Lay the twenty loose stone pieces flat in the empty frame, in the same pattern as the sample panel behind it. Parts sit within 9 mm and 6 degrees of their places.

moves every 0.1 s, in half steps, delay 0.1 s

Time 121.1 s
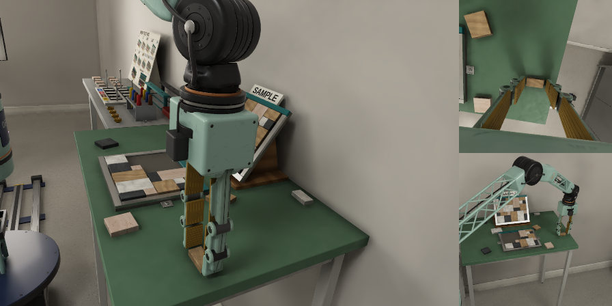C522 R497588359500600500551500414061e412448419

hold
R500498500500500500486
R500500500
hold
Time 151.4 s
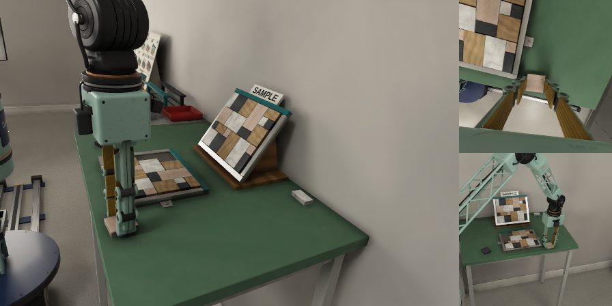C522 R457588380500600500555500417051e394415426

hold
R500484500
R501470502
R498460520500502500500
R497464541
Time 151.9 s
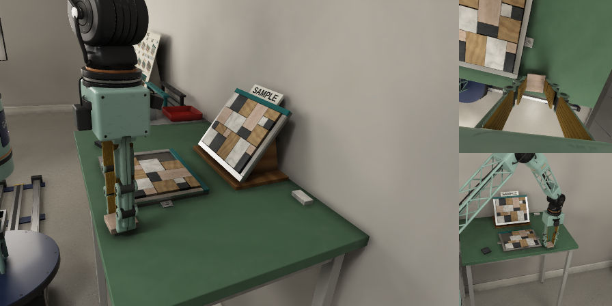C522 R457584380500600500555500417050e392412428

R494474571501502502500
R495480592501504502500
R493492606
R491496608503502501500
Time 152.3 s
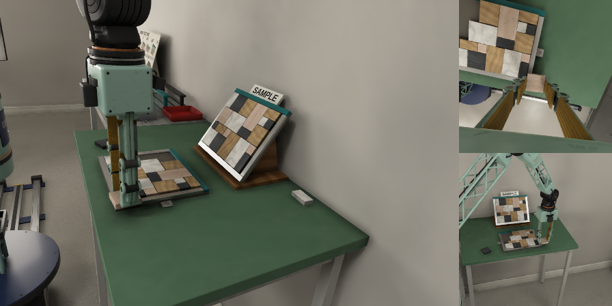C522 R456579396501600499553499415050e391404440

R491500606503502501500
R491498606503504501500
R491498608
R493502608504504501500
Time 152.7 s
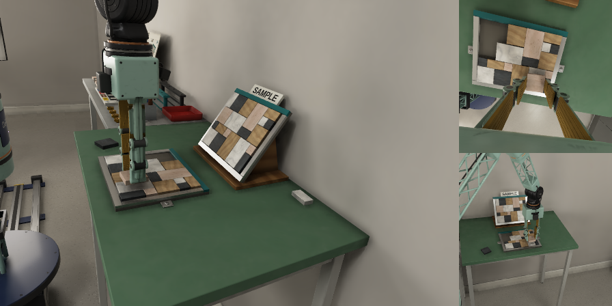C522 R454579418501600498551498414050e392398453

R493504608
R492506604504504501500
R490508598
R492508589504504501500
